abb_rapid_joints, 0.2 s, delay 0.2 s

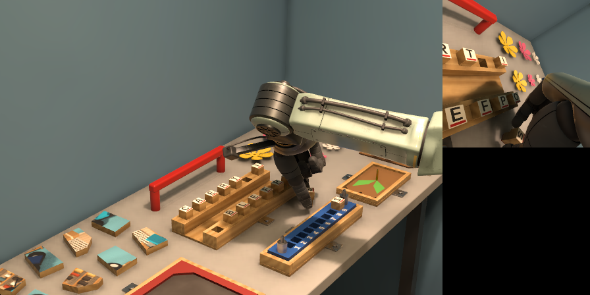R joints -28 17 78 -44 -97 61, 578 101 30, -19 -28 -94, 72 -69 6, 16, tips 19 32 149, 21 80 150, 8 54 85, -13 49 78. Torso joints 716. Camera -258 982 670, 71 -57 -41, -63 -77 0
MoveAbsJ [-28.2,17.3,77.6,-44.3,-96.8,61.2], vmax, fine, tool0;
g_MoveTo 16.2;
Set_thumb [19.3,31.9,148.8];
Set_index [20.6,80.4,150.1];
Set_middle [8.4,54.1,84.7];
Set_ring [-13.4,48.8,78.0];
Set_torso [716.3];

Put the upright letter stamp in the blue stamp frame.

MoveAbsJ [-28.2,17.3,78.5,-44.4,-97.4,60.6], vmax, fine, tool0;
g_MoveTo 15.8;
Set_thumb [19.4,31.5,148.8];
Set_index [20.6,80.5,150.1];
Set_middle [7.7,53.7,88.6];
Set_ring [-13.4,48.7,79.4];
